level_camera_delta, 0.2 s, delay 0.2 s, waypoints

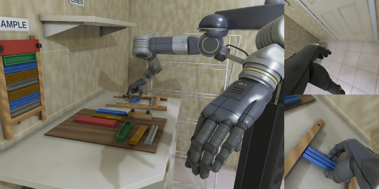R -31 401 1256, -2 100 -2, -99 -1 14, 27, tips 15 25 124, 23 66 126, 6 67 125, -10 43 56, -22 42 51. L 141 205 335, 0 100 0, 85 0 52, 96, tips 15 12 123, 21 -106 124, 4 -106 125, -13 -107 122, -28 -104 102. Base. Camera 426, 1 28 96, 100 -4 0

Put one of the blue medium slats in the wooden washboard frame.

R544499495500500500485t502517496i499491498m500493498r500499500l500500500 L500500500500500500500 B500500500
